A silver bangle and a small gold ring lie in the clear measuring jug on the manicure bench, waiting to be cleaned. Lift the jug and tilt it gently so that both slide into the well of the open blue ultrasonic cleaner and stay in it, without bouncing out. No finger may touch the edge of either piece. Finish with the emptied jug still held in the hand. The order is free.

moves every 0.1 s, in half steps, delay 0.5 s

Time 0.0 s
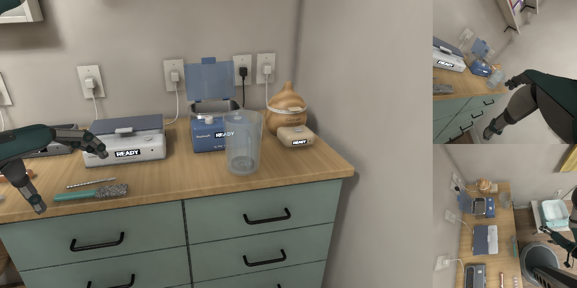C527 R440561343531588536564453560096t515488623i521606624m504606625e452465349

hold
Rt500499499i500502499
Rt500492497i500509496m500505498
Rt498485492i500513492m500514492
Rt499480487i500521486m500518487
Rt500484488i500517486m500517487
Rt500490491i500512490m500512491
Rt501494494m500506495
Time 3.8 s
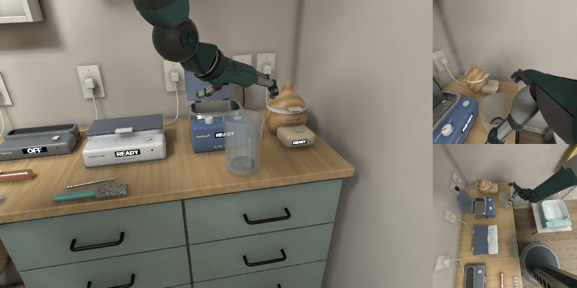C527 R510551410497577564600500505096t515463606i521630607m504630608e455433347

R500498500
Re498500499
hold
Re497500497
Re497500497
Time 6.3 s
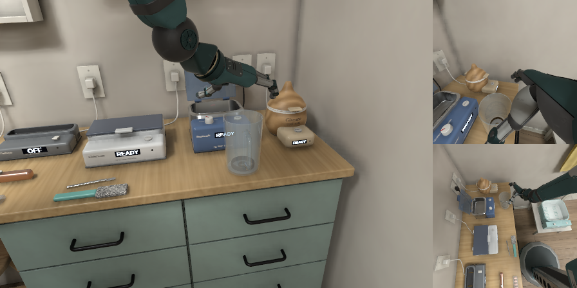C527 R510551410497577564600500505096t515463606i521630607m504630608e449438341

Re486514488
Re486514488
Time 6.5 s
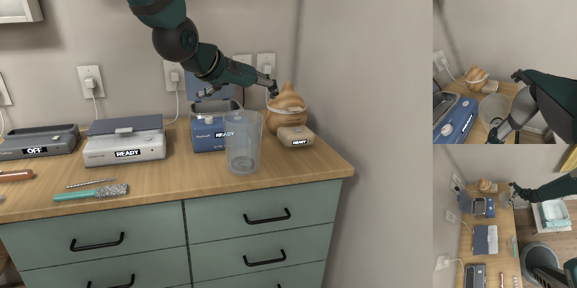C527 R510551410497577564600500505096t515463606i521630607m504630608e448439340

Re486514488
R500500500e488514490
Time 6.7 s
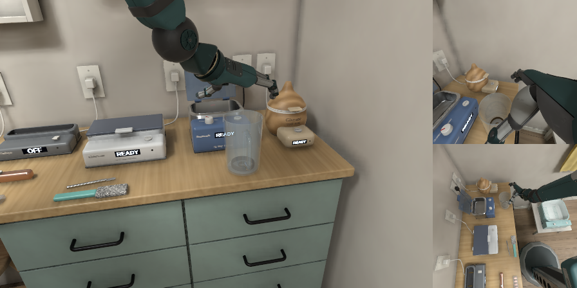C527 R510551410497577564600500505096t515463606i521630607m504630608e446440338

Re489512491
Re492510494
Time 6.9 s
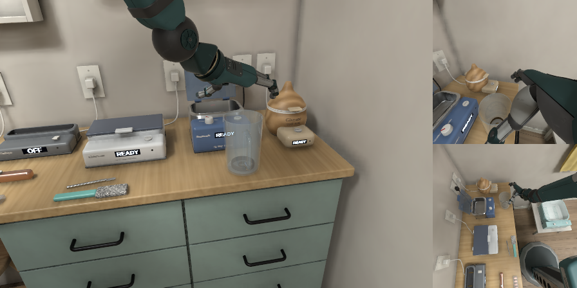C527 R510551410497577564600500505096t515463606i521630607m504630608e445442337

hold
R500502500e497506497
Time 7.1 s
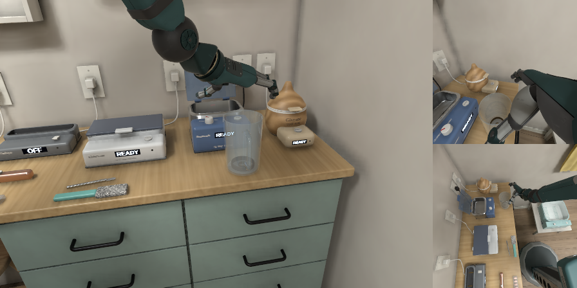C527 R510551410497577564600500505096t515463606i521630607m504630608e444443336

Re497506497
hold
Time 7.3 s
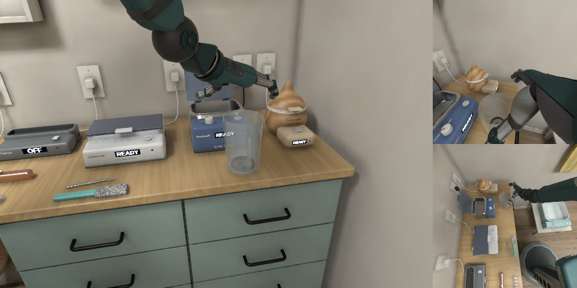C527 R510551410497577564600500505096t515463606i521630607m504630608e442445335

hold
hold
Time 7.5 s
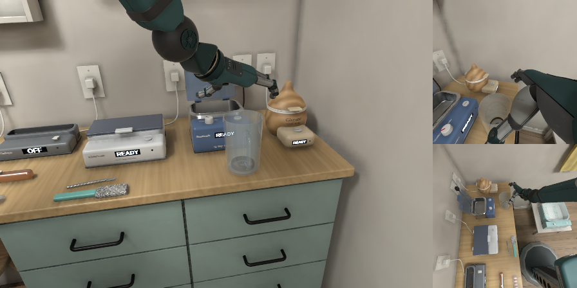C527 R510551410497577564600500505096t515463606i521630607m504630608e441446334

hold
R506508502t500502501i500497502m500499500
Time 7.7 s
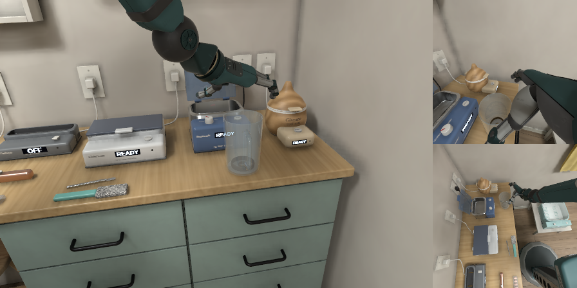C527 R510552410497577564600500505096t515463606i521630607m504630608e441446333

R512518508t500505503i500495503m500498501
R516532516t500502501i500497501m500499500
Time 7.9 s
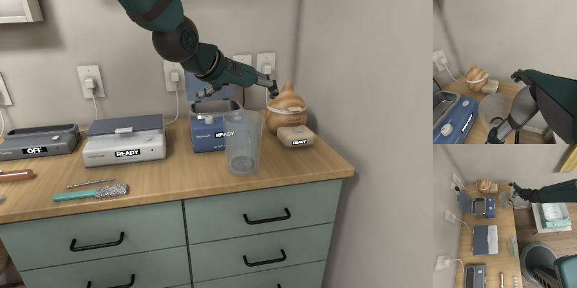C527 R510551410497577564600500505096t515463606i521630607m504630608e441446333

R516546521t500505503i500496502m500498501
R511550525500498500500t500502503i500497503m500496504
R506550524i500499503
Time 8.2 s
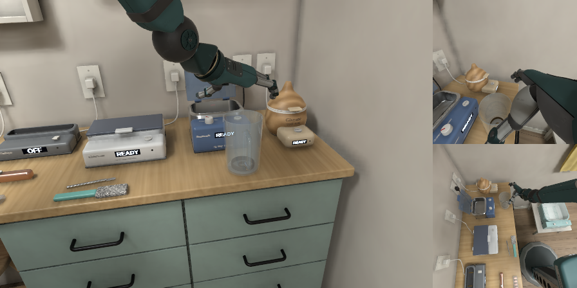C527 R510552410497577564600500505096t515463606i521630607m504630608e441446333

R503544521500498500500t500501502i500498503m500497504
R500538518500498500500t500503503i500495504m500496504
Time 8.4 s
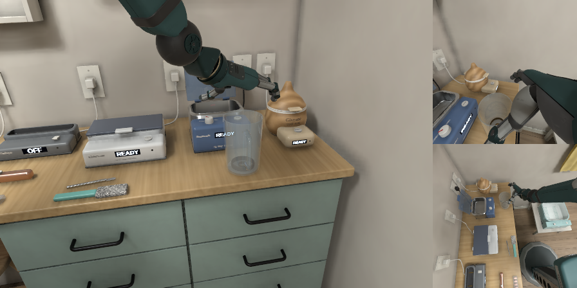C527 R512554411497577564600500505096t515466608i521626609m504629609e442448334

R498532514i500494504m500495504
R500526513501498498500t500506504i500494504m500494504
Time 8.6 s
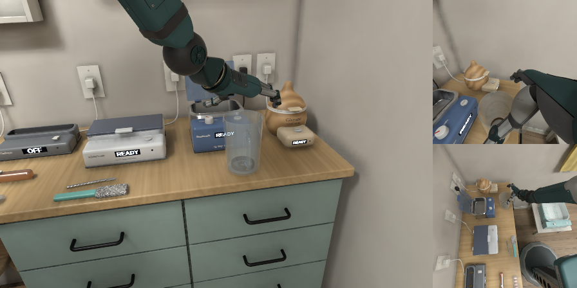C527 R513559414497577564600500505096t515468609i521625610m504628609e444452337

R501518508t500508505i500495504m500494504
R500510506t500503502m500495504
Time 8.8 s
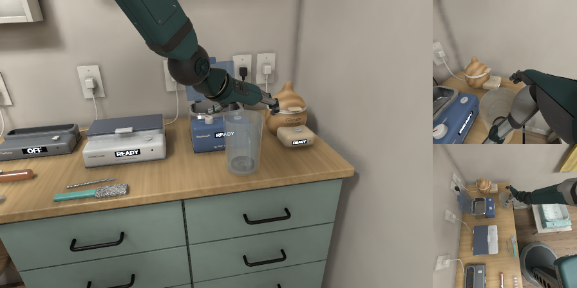C527 R513563416496577563600500506096t515469611i521624612m504626612e446457339

R499504502i500498501m500497502
Rt500500499
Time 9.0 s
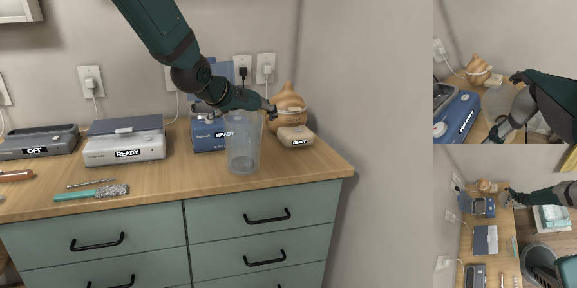C527 R513568418495577563600500507096t515471613i521621615m504623615e447461341

Rt500502501i500496502m500499500
Rt500504501i500493503m500497501
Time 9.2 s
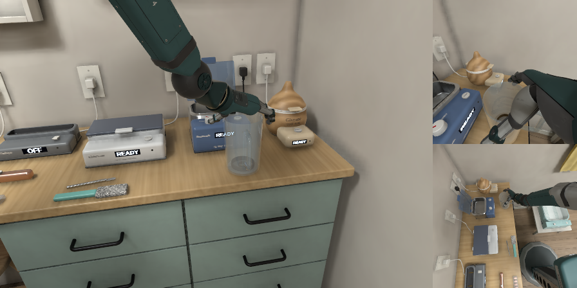C527 R513571420495577563600500508096t515474615i521617617m504619617e448463342

Rt500514505i499486505m500493502
Rt501526507i499479506m500489502
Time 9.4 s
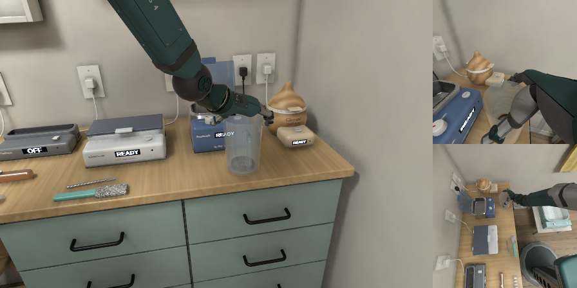C527 R513572420495577564600500508096t515477617i521616619m504616620e448465343

R500502500t502530507i499478505m500489502
Rt501526504i499479504m500490502
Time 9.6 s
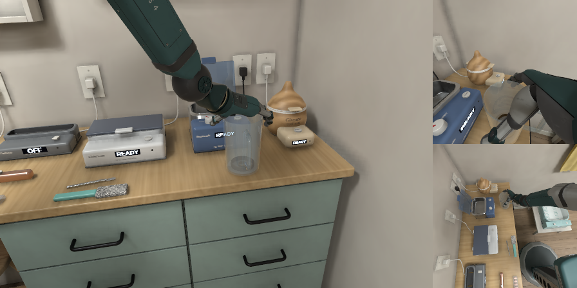C527 R513572420495577564600500508096t515477617i521615619m504615620e448465343

Rt500526503i498476504m500493502
Rt499530502i498472506m500489503
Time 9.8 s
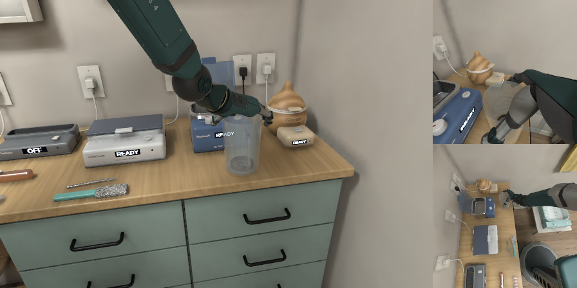C527 R513572420495577564600500508096t515480618i522611621m504614621e448465343

Ri498472506
Rt499527502i498469506m501488502
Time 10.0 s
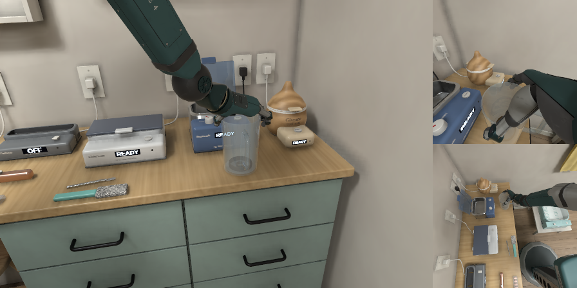C527 R513572420495577564600500508096t516489621i522605623m504606622e448465343

R499506502
R497498503497498500500
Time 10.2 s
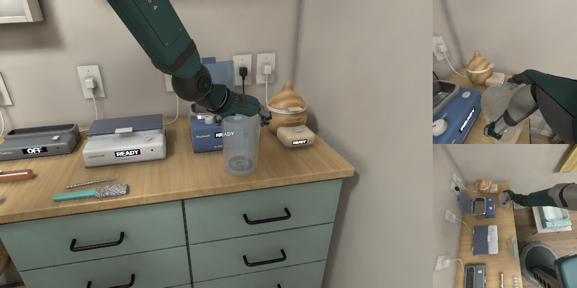C527 R513572420496577564600499508096t516492622i522605623m504604623e448465343

R498488506495496496500
R497476510494490492500t499525501i495467505m501486501
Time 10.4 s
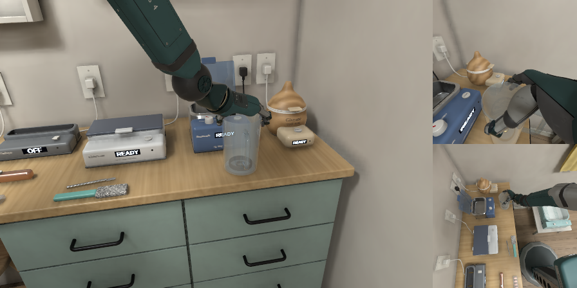C527 R513571420496577564600499508096t516495623i523608623m504605624e448465343

R497462516490484484500
R498454524490480478500i497471504m501484501
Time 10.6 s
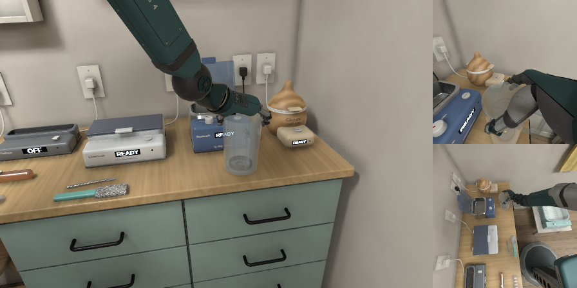C527 R514571420496577564600499508096t516495623i524609623m504605624e448465343

R500446531488478474500t500534501i499475498m502469499
R499448536487476476500
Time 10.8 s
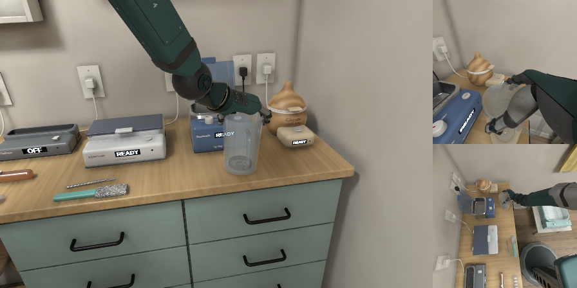C527 R514571420496578563600498509096t516495624i524608623m504606625e448464343

R499448538486476473500
R499454541486476473500t498530501i500492499m503470500
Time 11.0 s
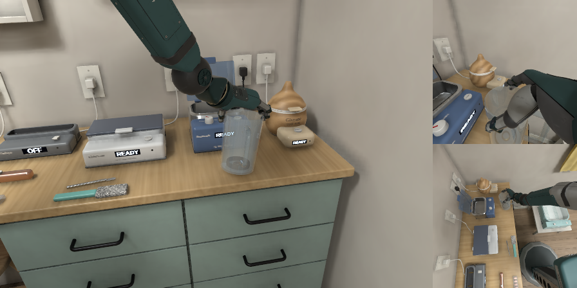C527 R513568421497579561599494513087t516499624i522595627m503607625e447463343

R498456543488478474500
R497460544489478473500
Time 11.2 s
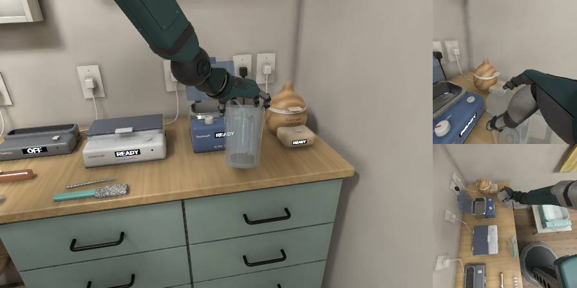C527 R513563424499582557597486521086t515499624i521594627m503607625e446461342

R497464544488478471500
R498468546488478471500t496528500m502467501
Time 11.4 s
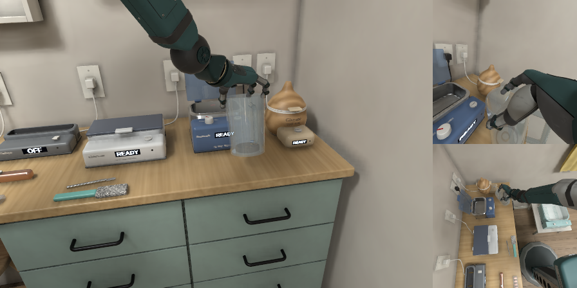C527 R513557428502585553593478531073t517502626i521572626m503609624e444459342

R497472547488478471500
R497476547489480470500
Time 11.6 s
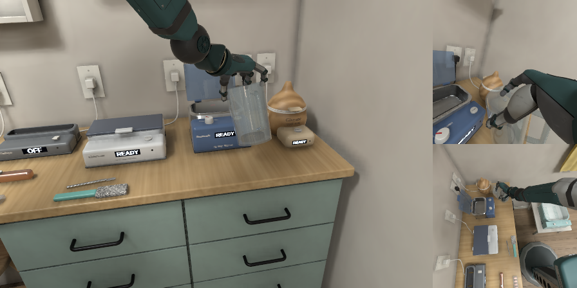C527 R514553432507587549587470540072t517502626i521569626m503610624e443458343

R497480547489480470500
R496484549489480470500
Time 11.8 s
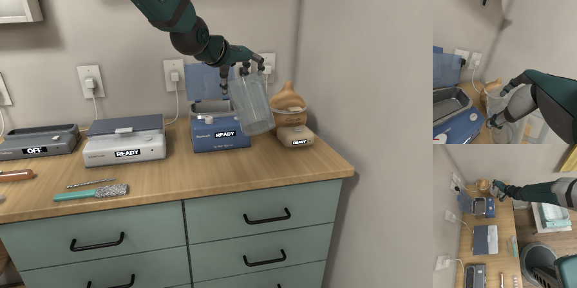C527 R513549437512588546580464548072t517502626i521568626m504610624e442458344

R496490549489480470500
R496494549490482468500t496528500i500501500m502465500
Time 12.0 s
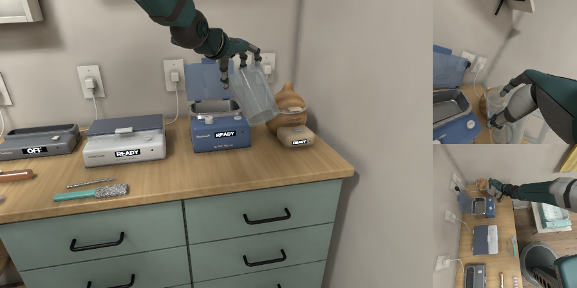C527 R513545442518588543571458556072t516503626i521568626m504611624e441459345

R496500549490482468500
R496506549490482468500
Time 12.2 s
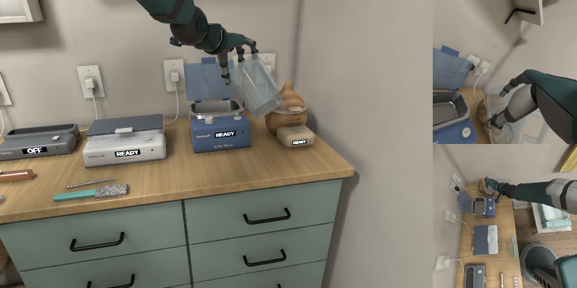C527 R513544445523588541564455562072t516503626i521568626m504611624e440460347

R494512547489482467500
R494520547489484467500
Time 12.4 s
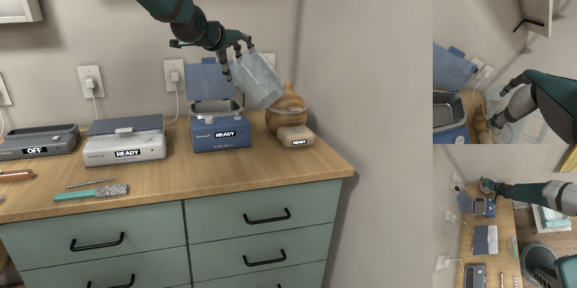C527 R513542452531587539551450570072t516503626i521568626m504611624e440463349

R494524545490484468500
R494530542492486469500
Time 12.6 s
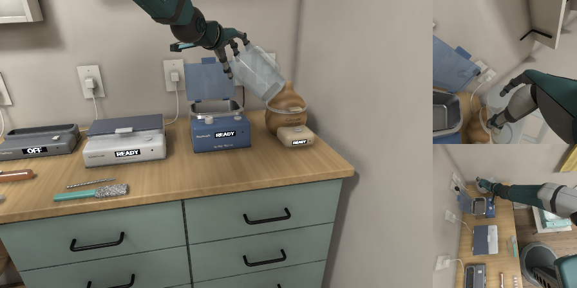C527 R513541456537585538543448574072t516502626i521568626m504611624e439466351

R493530539493488471500
R495530530495490475500
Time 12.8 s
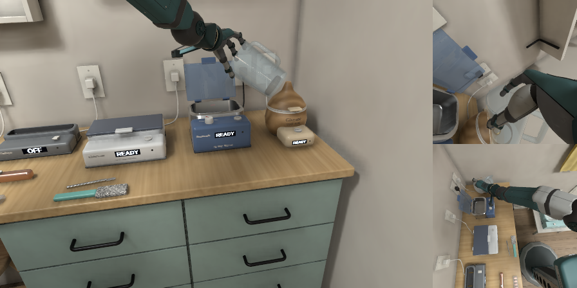C527 R513542463546581537529447580072t515502626i521569626m504611624e439471354

R495526522496492481500
R496518515496494486500t497527500m501464500
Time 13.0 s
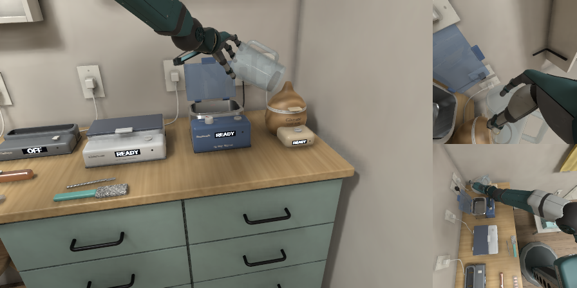C527 R512544468553576537518448583072t515502626i521569626m505611624e439476357

R498510509498496490500
hold
